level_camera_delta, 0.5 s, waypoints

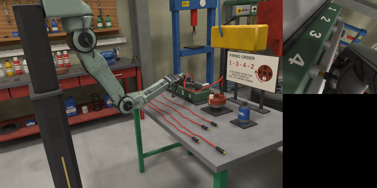R 339 448 1449, 94 29 16, -15 -5 99, 3, tips 22 40 128, 24 70 130, 8 55 75, -14 52 68. Base. Camera 575, -3 32 95, 100 8 0

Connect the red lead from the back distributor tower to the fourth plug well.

R500504500500500500497t502512494i502489494m500500500r500500500 B500500500
